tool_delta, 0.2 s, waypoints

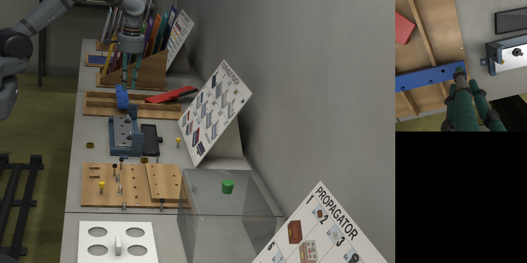R -197 627 2076, 0 100 0, 63 0 -77, 29. Base. Camera 742, 4 35 93, 99 -12 0

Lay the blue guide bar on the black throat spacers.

R500499500499500501500
